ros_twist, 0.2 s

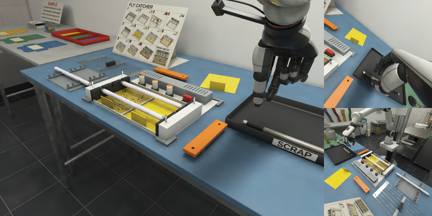R 725 -111 131, 0 -1 -100, 100 0 0, 28, tips 21 42 176, 34 91 178, 9 91 178, -14 58 93, -31 56 84. Base. Camera 182 -231 380, 67 55 -50, 64 -77 1

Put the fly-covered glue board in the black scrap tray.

twist: {linear: {x: -0.089, y: 0.213, z: 0.002}, angular: {x: 0.00, y: -0.11, z: -0.01}}
gripper: {position: 0.028}
thumb: {thumb_x: 0.000, thumb_y: 0.000, thumb_z: 0.000}
index: {index_x: 0.000, index_y: 0.000, index_z: 0.000}
middle: {middle_x: 0.000, middle_y: 0.000, middle_z: 0.000}
ring: {ring_x: 0.000, ring_y: -0.005, ring_z: 0.007}
little: {little_x: 0.004, little_y: 0.000, little_z: 0.005}
cmd_vel: {linear: {x: 0.000, y: 0.000}, angular: {z: 0.00}}
